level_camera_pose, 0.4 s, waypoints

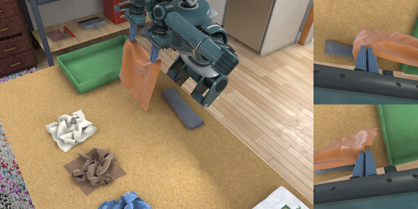R -110 707 1193, -19 98 -9, -51 -1 86, 3. L -10 711 1030, -18 98 -11, -51 0 86, 2. Base. Camera 999, 0 69 73, 100 -1 0
R472677548481598491449499586003 L497678507482598489449500586002 B500500500

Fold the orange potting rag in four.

R476682547482598491449499586004 L500682506482598489449500586003
